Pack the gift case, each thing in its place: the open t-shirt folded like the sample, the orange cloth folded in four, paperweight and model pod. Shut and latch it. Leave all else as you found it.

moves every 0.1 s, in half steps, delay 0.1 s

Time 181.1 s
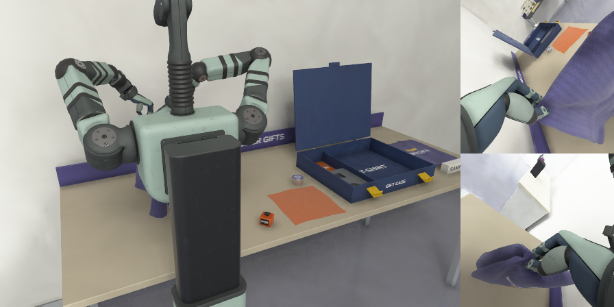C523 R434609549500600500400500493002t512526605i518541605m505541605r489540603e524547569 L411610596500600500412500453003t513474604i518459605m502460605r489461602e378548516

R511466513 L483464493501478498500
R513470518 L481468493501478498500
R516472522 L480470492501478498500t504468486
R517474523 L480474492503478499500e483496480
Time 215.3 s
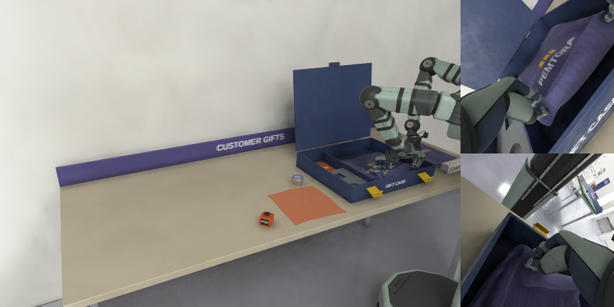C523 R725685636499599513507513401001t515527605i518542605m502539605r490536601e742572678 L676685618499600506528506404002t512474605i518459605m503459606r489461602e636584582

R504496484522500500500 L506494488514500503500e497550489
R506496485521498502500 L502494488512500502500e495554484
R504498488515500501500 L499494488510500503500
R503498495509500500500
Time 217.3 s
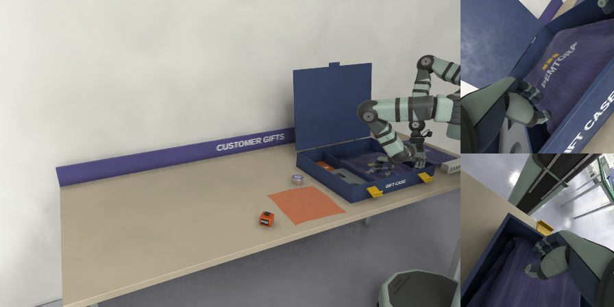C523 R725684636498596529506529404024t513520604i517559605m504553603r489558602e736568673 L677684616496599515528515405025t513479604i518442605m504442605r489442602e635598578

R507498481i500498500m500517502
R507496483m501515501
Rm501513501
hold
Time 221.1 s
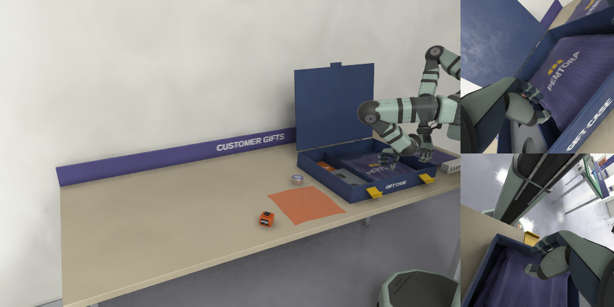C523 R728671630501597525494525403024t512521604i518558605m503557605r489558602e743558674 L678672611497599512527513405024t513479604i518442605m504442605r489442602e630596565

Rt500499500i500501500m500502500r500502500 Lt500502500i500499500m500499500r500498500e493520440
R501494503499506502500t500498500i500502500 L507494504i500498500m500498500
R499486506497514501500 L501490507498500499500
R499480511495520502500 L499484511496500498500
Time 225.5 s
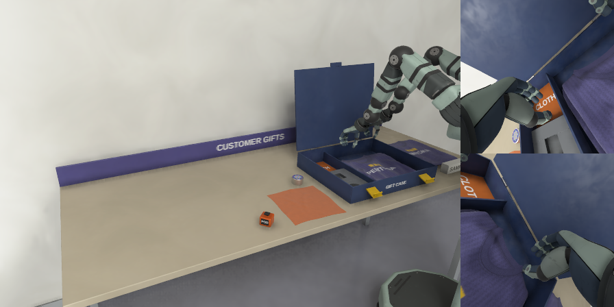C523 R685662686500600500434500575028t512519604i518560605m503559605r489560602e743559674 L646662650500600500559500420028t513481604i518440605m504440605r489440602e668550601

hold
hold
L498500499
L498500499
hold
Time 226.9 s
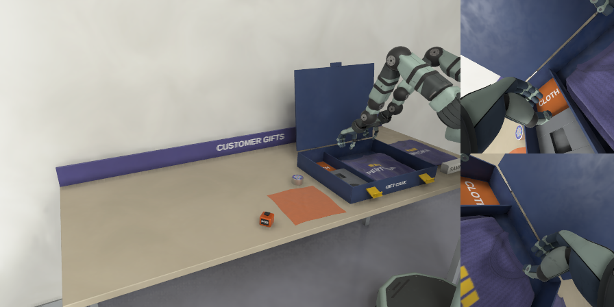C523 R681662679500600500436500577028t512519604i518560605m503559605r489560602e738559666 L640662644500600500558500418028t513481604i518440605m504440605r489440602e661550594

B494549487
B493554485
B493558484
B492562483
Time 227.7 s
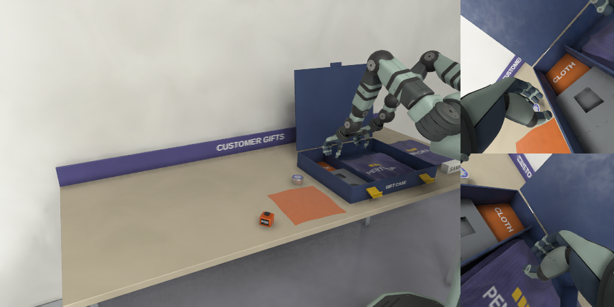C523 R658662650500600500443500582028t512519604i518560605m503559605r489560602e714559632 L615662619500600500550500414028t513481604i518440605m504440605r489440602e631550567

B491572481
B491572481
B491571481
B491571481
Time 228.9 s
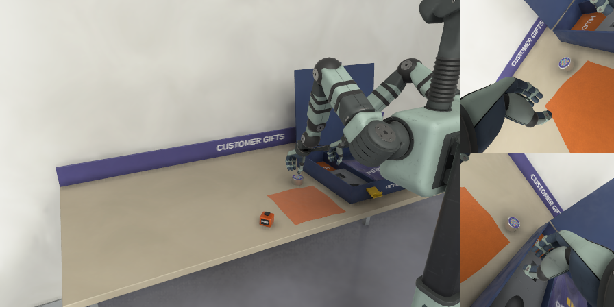C523 R613662604500600500456500590028t512519604i518560605m503559605r489560602e666559578 L566662580500600500536500407028t513481604i518440605m504440605r489440602e574550527

B496534490
B496528492
B497521494
B498514496
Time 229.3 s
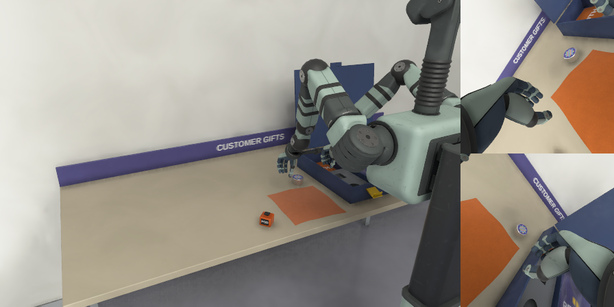C523 R604662596500600500459500591028t512519604i518560605m503559605r489560602e657559569 L556662574500600500534500406028t513481604i518440605m504440605r489440602e563550521

B499508498
hold
hold
hold
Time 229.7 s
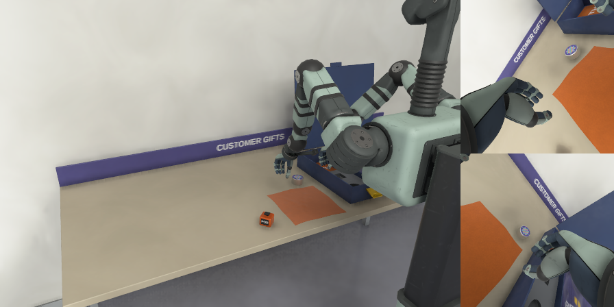C523 R602662594500600500459500591028t512519604i518560605m503559605r489560602e654559567 L554662573500600500533500406028t513481604i518440605m504440605r489440602e560550519

hold
hold
hold
R495506509 L494506511
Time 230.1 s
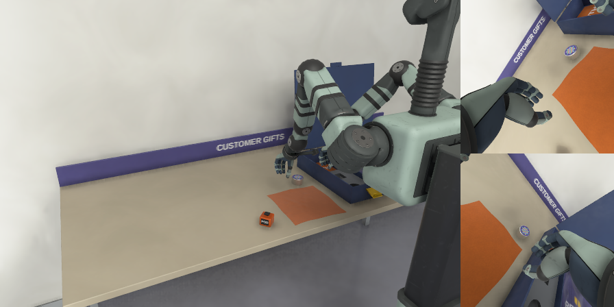C523 R602662595500600500459500591028t512519604i518560605m503559605r489560602e654559567 L554662573500600500533500406028t513481604i518440605m504440605r489440602e560550519

R491516525500502500500 L491516527
R488530541500504500500 L485532542
R484540548500504500500 L483542550500498500500
R484546548500504500500 L483548550
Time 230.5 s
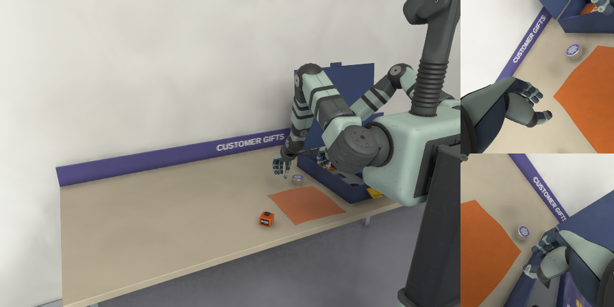C523 R601665599500600500461500592028t512519604i518560605m503559605r489560602e652563568 L552666578500600500533500406028t513481604i518440605m504440605r489440602e559555521

R485548542502506501500 L483548545
R489550535 L487550538
R491554529503504499500 L490554531
R494556524 L492558528503498499500
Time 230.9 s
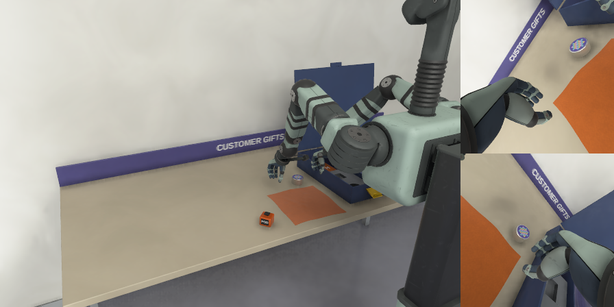C523 R597676609500600500464500593028t512519604i518560605m503559605r489560602e648573569 L548676588500600500534500406028t513481604i518440605m504440605r489440602e558568526

R495560518500502500500 L492562523
R498564512 L496564516
R498564508 L500564509500500500500
R501552503 L501554503
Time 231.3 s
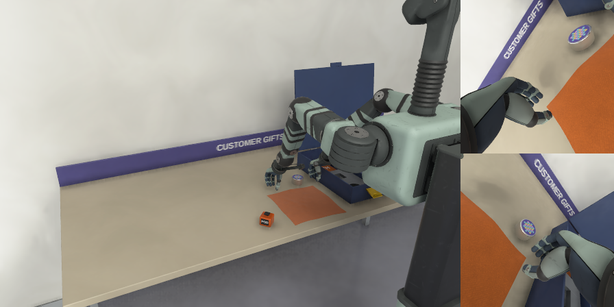C523 R596689614500600500465500594028t512519604i518560605m503559605r489560602e644586569 L547690593500600500535500406028t513481604i518440605m504440605r489440602e558583528

R503538499 L500538500
R502520496 L499518497
L500506496
hold
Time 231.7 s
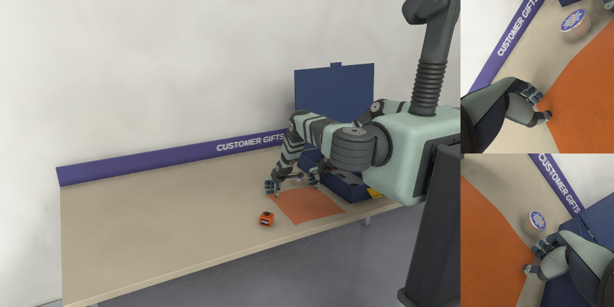C523 R596698614500600500465500594028t512519604i518560605m503559605r489560602e642594568 L547699594500600500535500406028t513481604i518440605m504440605r489440602e558593528

L501498498
L501498498
R501500498 L501500498
R501502498 L502502496
R501504498 L501504498
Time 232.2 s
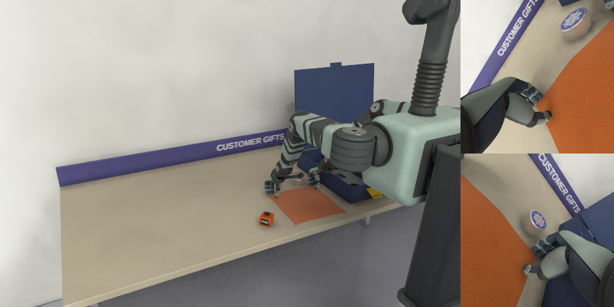C523 R596698614500600500465500594028t512519604i518560605m503559605r489560602e642594568 L547699594500600500535500406028t513481604i518440605m504440605r489440602e558593528

R501504498 L499504497
R500504496 L499504497
R500504496m500501500 L501502498
R502506496 L501504498
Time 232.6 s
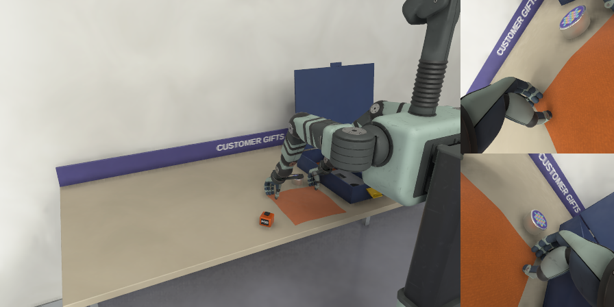C523 R596699614500600500465500594028t512519604i518559605m503559605r489560602e642595568 L547700594500600500535500406028t513481604i518440605m504440605r489440602e558594528

L501506498
R502504496m501501500
Rt501500500
hold
Rm500501501 L500506496t500499500
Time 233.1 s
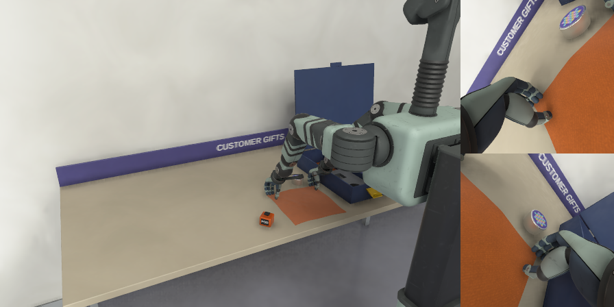C523 R596699614500600500465500594028t512519604i518559605m504559605r489560602e642596568 L547700594500600501535500406028t513481604i517441605m504441605r489440602e558595528

R499506497t501500501
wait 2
R502506496
Lm499499501
Rt501500500
Rt501503500i500498500m500498500r500498500 Lt500498500i500501500m500501500r500502500
R501506494t500506500i500495500m500495500r500495500 L501506494t500495500i500504500m500505500r500506500
R502504492r500495500 L502506492
Rt500506500i500495500m500495500r500494500 L502506492i500504500m500505500r500506500
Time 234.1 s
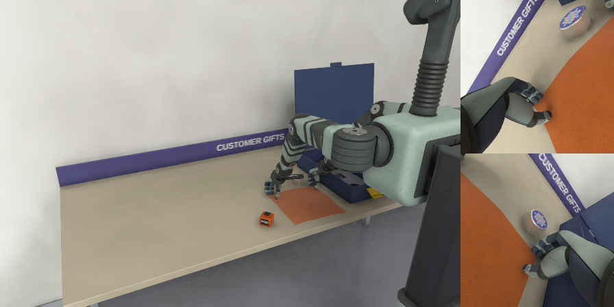C523 R596699614500600500465500594025t512520605i518558605m504558605r489558602e642596568 L547700594500600501535501406026t513480604i517442605m503442605r489442602e558595528

R503504495t501506500i500495500m500495500r500494500 L502504492t500496500i500504500m500505500r500506500
R504504493t501506500i500495500m500495500r500494500 L503504490t500496500i500504500m500505500r500506500
R504504493t501506500i500495500m500495500r500494500 Lt500496500i500504500m500505500r500506500
R504504493t500506500i500494500m500495500r500494500 L502506492t500496500i500504500m500505500r500506500
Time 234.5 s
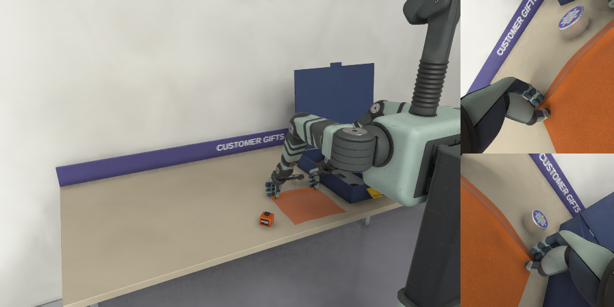C523 R596699613500600500465500594012t512527605i518552606m504552605r489551602e642595568 L547700593500600500535500406015t513476604i517447605m503448605r489450603e558594528

R504504493t500507500i500494500m500495500r500494500 L502504492t500496500i500504500m500505500r500506500
R504504493t500507500i500494500m500495500r500494500 L503504490t500496500i500504500m500505500r500506499
R504504493t500507499i500494499m500495500r500494500 L502504492t500496500i500504500m500505500r500506499
Rt500508499i500493499m500495500r500495499 Lt500496500i500504500m500505500r500505500
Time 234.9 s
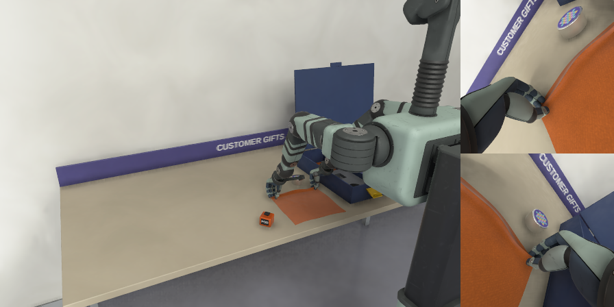C523 R596699612500600500465500594000t512533605i518546606m504546606r489543603e642595568 L547700592500600500535500406006t513471604i517452605m503454605r489457603e558594528

Rt500506499i500493498m500494500 Lt500496500i500504500m500505500
Rt500504499i499494498m500495499 L500506496t500495500i500504500m500505500
Rt502518494i498490496m500494497 Lt500494500i500505500
Rt504530488i497484493m500491495 L501506494t500498500i500505499m500501500
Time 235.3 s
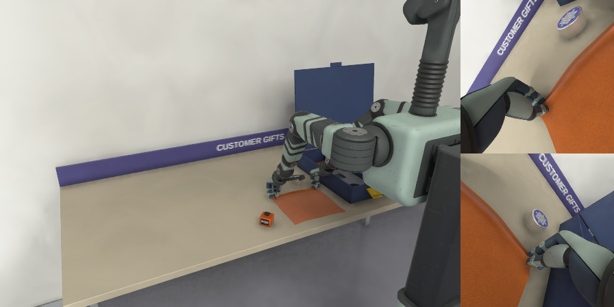C523 R596698612500600500465500594000t512533606i519543606m504542607r489539602e642594568 L547700592500600501535501406000t513469605i517455606m503459606r489462603e558593528

Rt505538482i497480490m501489494 Lt500496499m500502499
Lt501484495i499508497m501506498
Rt506536482 Lt503473488i499514494m501509495
Lt504465482i498518491m502511494
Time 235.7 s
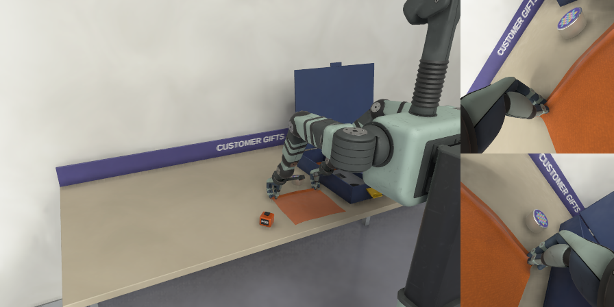C523 R596698612500600500465500594000t511536605i519542605m502541606r489539602e642594568 L548700592500600501535501406000t513470606i517458605m503460606r489462603e558593528

hold
hold
Lt504467483
hold
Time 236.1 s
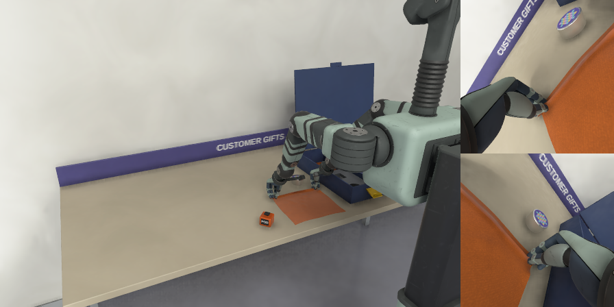C523 R596698612500600500465500594000t512536605i519542605m502541606r489539602e642594568 L548700592500600501535501406000t513467605i518456606m502461605r489462603e558593528

hold
R505498496 L501496494
R504488493501500498500 L501488489
R504476488503502499500 L503474486
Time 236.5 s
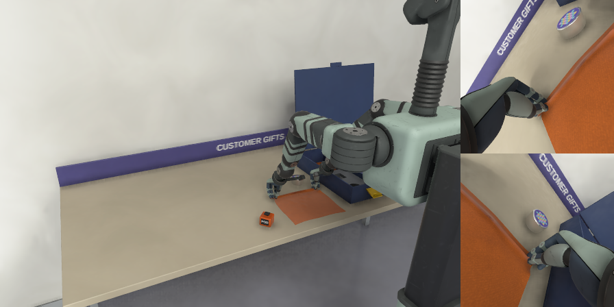C523 R596698611500600500465500594000t512536605i519542605m502541606r489539602e642594568 L548700592500600500535500406000t513466605i519456606m502462605r489462603e558593528

R505464482 L505462482501500503500
R508458477504500502500 L508458477504502502500
R511460474506500501500 L509462475505502503500
R509464473506500501500 L509464473505500503500
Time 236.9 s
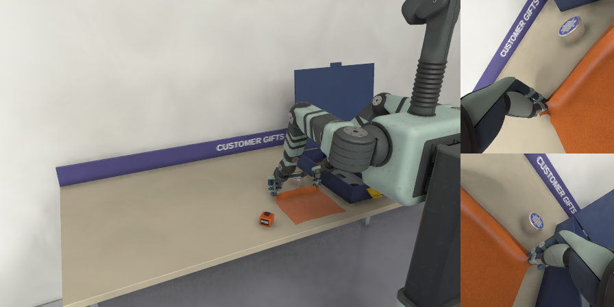C523 R597692609500600502466498594000t512537605i519542606m502541606r489539602e644587569 L549694589499600501534501406000t513466605i519456606m502462605r489462603e558584528

R510466472505500503500 L510466472505500503500
R511470470505500503500 L510470469505500503500
R513474466507500504500 L511474465508500502500
R514480464508500502500 L512480464508500502500
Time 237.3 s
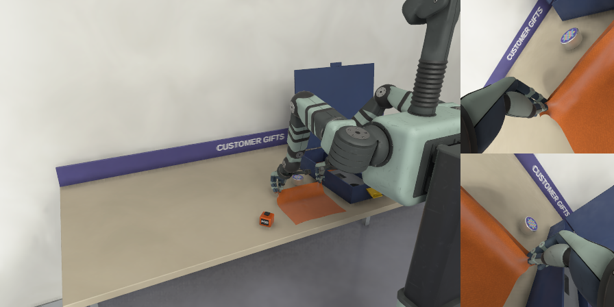C523 R599685603498600506466494594000t512536605i519542605m502541606r489539602e646580569 L551687583498600505534506406000t513466605i519456606m502462605r489462603e559576528

R516484461508500502500 L511486461507500504500
R515488458508500502500 L512490459507500504500
R515490458508500502500 L515490458510500503500
R515494458510500503500 L516494456510500503500
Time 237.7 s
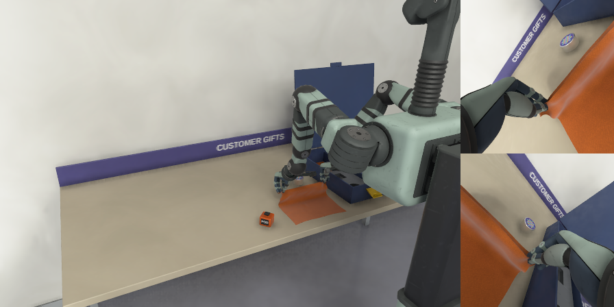C523 R602682596496599512466487593000t512536605i519542605m502541606r489539602e646577569 L554683576496599511534512407000t513466605i519456606m502462605r489462603e560571527

R515498458509502505500 L516498456509500505500
R516506456509502505500 L513506457509500505500e488516501
R515510458510500503500 L512512459510500503500e473528500
R513516457510500503500 L512518459510500503500e475536500
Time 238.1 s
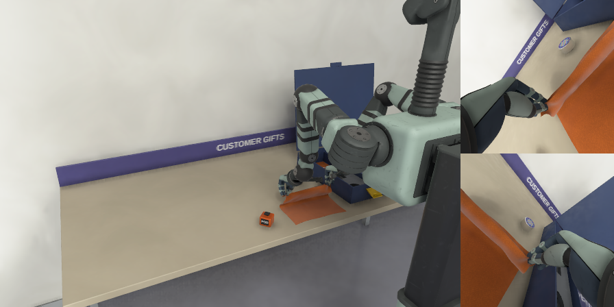C523 R605682588493598518467480592000t512536605i519542605m502541606r489539602e644579569 L557683568493598518533519408000t513466605i519456606m502461606r489462603e560571527

R514520460510500503500 L512520459509500505500
R513524462510500503500 L513522462509500505500
R514524464510500503500 L514524464510500503500
R513526466510500503500 L512526468510500503500
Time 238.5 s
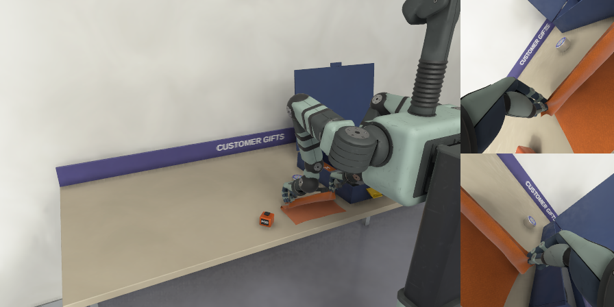C523 R608686580491596525467473590000t511536605i519542605m502541606r489539602e642590568 L559687560491597524533526409000t513466605i519456606m502462605r489462603e556580527

R513530466508500502500e485572481 L510528472508500502500
R514536464506500501500e422542450 L508532472507500504500
R511534470506500501500e375516412 L509532473507500504500
R506524480508502502500e390510413 L506528476505500503500
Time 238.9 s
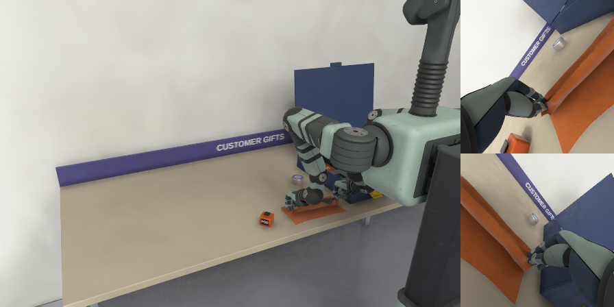C523 R611692574489595530467469589000t511536605i519542605m502541606r489539602e636603563 L562693555489595530532532411000t513466605i519456606m502462605r489462603e552591527

R504516488e441514440 L504520484506500501500
R505510494502502501500e478510473 L504510493
Re495502493
R505502498500500500500 L504500500
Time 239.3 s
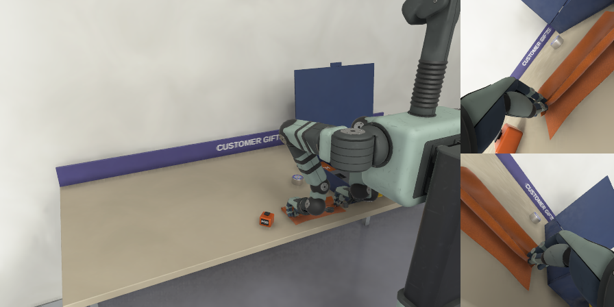C523 R610696571488593534468464588000t511537605i519542605m502542606r489539602e620605550 L562697551488593533532536412000t513466605i519456606m502462605r489462603e551599525

hold
hold
hold
R505500496493498496500t506533483 L502498496492500498500
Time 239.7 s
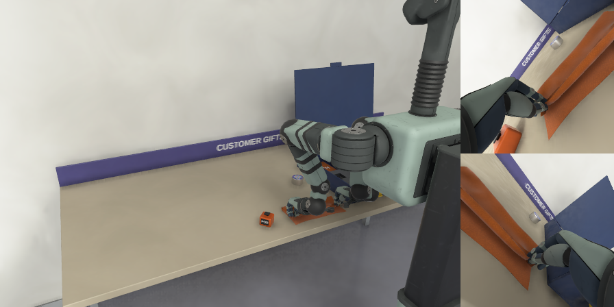C523 R611696571488593534468464588000t511537605i519542605m502542606r489539602e620606549 L562698551488593533532536412000t513466605i519456606m502462605r489462603e551599525

R505498494487496495500t504526488i498488494m502494495r500503501e516462529 L503498495487500495500t502476489i498514494m502504497r500496500
R507496495485496494500t502507496i499502499m501506499r499510501e521454533 L503496495485500494500t500495496i499500498m501492499r499485502
R506498492484496496500t501484500i500515500m501512499r499519501e518454530 L503498495484500496500t499512500i499488500m500483500r498481500
R505496494485496494500t504484500i502515500m501513499r500517500e515452524 L501498494484500496500t499516500i499485499m500482500r500486500
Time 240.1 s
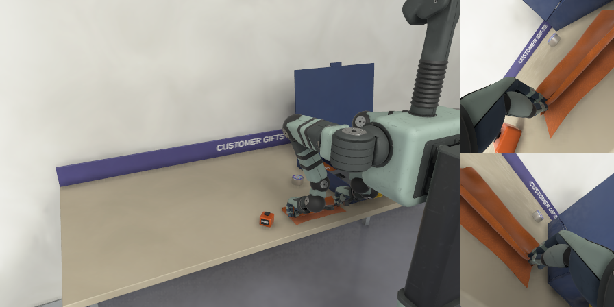C523 R611696570490596527465471589000t510538605i516544606m502545606r489542602e622600553 L563698551491596527533528410000t514465605i519455606m503459606r489457603e554595527

R502494492483496493500t503478499i501516499m501512499e517448523 L502496492485498494500t499519500i499485499m500485500r501494499
R500492491482494495500t501489500i500507500r501506499e518446518 L502496492485498494500t500509500i500493500m500493500r501495499
R500494491484494496500t500495500e513454514 L504498493485500494500t500503500i500498500
R501496494i500499500m500501500e511476510 L505498496t500499500
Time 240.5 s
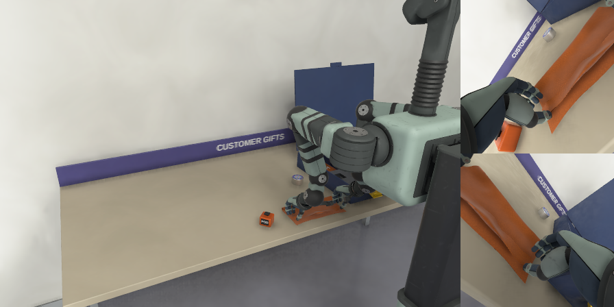C523 R612696569494599515461483591028t513519604i518561605m503559605r489559602e625590558 L563697549494599516534517408029t513482604i518440605m503440605r489443603e557588528

Re502490505 L503496499496500500500
L502500496
L501500498500500500500
hold
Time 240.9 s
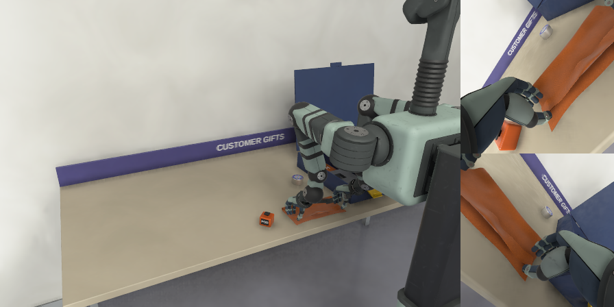C523 R612695568495599511460488591029t513518605i518560605m503560605r489560602e626587559 L563697549495599511534512407029t513481604i518440605m503440605r489440602e558586528

L501498498
L502498496
R504500488498498499500e503500506 L506500489498500499500
R507500479496496498500e511502508 L508500480
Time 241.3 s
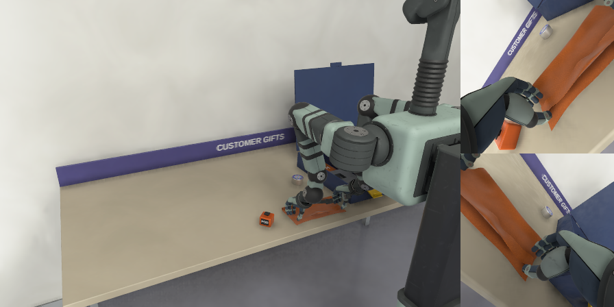C523 R612696568495599511460488591029t513518605i518560605m503560605r489560602e626588559 L563697548496599511534512407028t513481604i518440605m503440605r489440602e558586528

R512500468495494497500e516504513 L511500470496500498500
R513500462493490496500e510498507 L515502463495500497500
R513500462493490496500 L515502463492500498500
R510498467493490496500 L513500466492500498500
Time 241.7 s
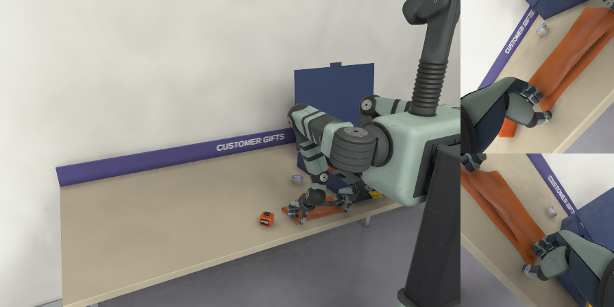C523 R615696562497600507454493589029t513518605i518560605m503560605r489560602e629588561 L566698542497600507534508406028t513481604i518440605m503440605r489440602e557587528

R509496471493490496500e498486499 L512498472493502496500
R507490479495488497500e509480505 L510490476493506496500
R504476484495486497500e517466511 L507476481494508499500e512468504
R503466486495484497500e514452507 L508464484496510500500
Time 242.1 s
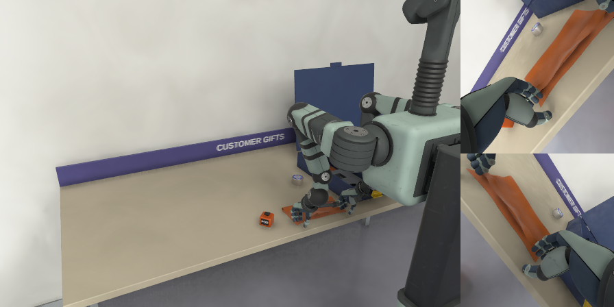C523 R616695557499600502447498585029t513518605i518560605m503560605r489560602e629586561 L568697537499600502532502405028t513481604i518440605m503440605r489440602e557586528

R501462489496480498500 L507462490496516498500
R497464494498476499500 L504464497496524498500
R493466496500472500500 L503466504498528499500e494446490
R492468498500470500500 L504466509500530500500e476454485
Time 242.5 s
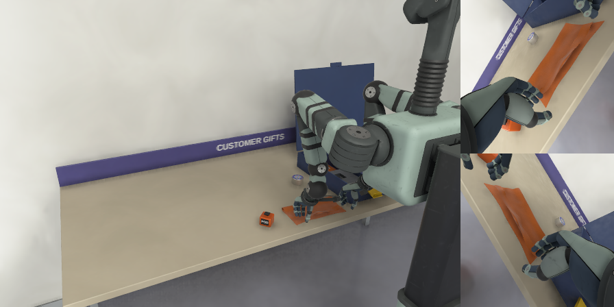C523 R616688555501600500435500576029t513518605i518560605m503560605r489560602e630575561 L569689536500600500519500402028t513481604i518440605m503440605r489440602e559576528

R490468502499472502500 L504468513500530500500e481464485
R487468502499472502500 L504468518500532500500
R487470504499470502500 L505468525501532498500
R486472506500470500500 L504470531501530498500
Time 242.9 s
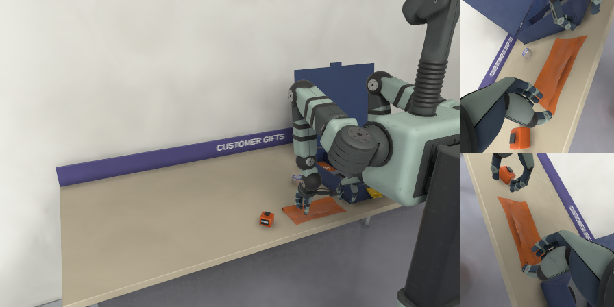C523 R614681556501600500420501560029t513518605i518560605m503560605r489560602e632567559 L569683539499600500497500400028t513481604i518440605m503440605r489440602e556567525

R486476509502476501500 L503476529500524500500
R490482506501484503500 L502482522500518500500
R494490503499492502500 L501490512
R498496499500496500500
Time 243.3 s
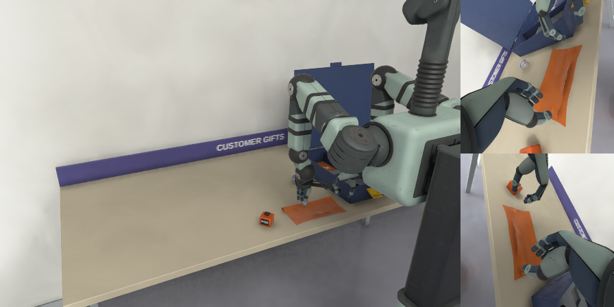C523 R612677557500600500412500547029t513518605i518560605m503560605r489560602e635562560 L570678545500600500481500402028t513481604i518440605m503440605r489440602e555561523

hold
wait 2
R501500498
R501502498
hold
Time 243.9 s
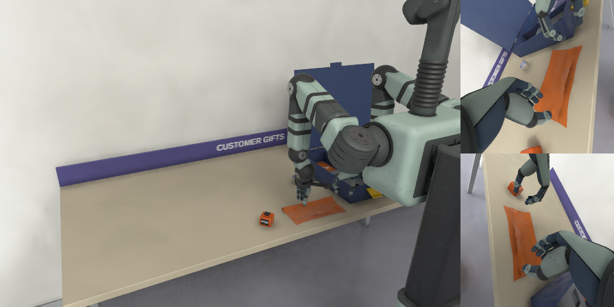C523 R611677557500600500411500546029t513518605i518560605m503560605r489560602e635561560 L570678545500600500481500402028t513481604i518440605m503440605r489440602e555561523

hold
hold
R496504507500506500500 L499502506500496500500
R492508516500514500500 L498506517500490500500
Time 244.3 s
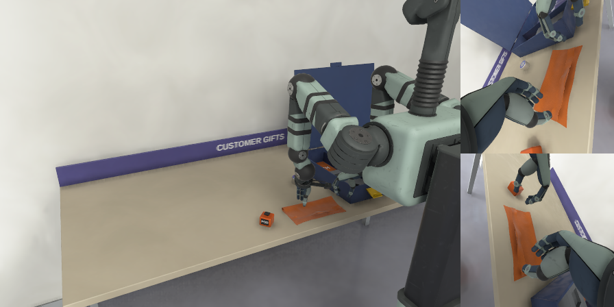C523 R611677558500600500412500547029t513518605i518560605m503560605r489560602e635562560 L570678545500600500482500402028t513481604i518440605m503440605r489440602e555561523

R486514527498524499500 L499514529500484500500
R484520535500530500500e489514499 L498520533500478500500
R484528535500532500500e500526509 L498526533500476500500
R486532531500532500500e497532510 L499530529502474501500e503534511
